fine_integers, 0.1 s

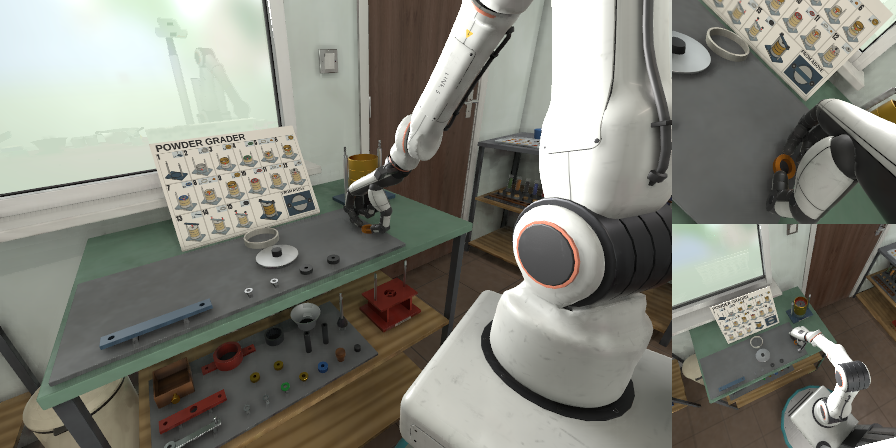R 523 -192 14, 0 -1 -100, 100 -6 0, 16, tips 24 40 155, 25 91 156, 9 62 104, -14 57 92, -30 55 83. Base. Camera 56 403 392, 63 -64 -43, -73 -68 -6
52305,-19247,1382,22834,21545,-97,1551,2407,3971,15473,2485,9105,15638,891,6200,10359,-1406,5717,9236,-3027,5535,8323,0,0,0

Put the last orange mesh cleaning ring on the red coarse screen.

52372,-19266,1783,22834,21543,-95,51,2414,4414,15254,2541,8624,15420,891,6189,9853,-1406,5716,8829,-2911,5583,7938,12,18,0
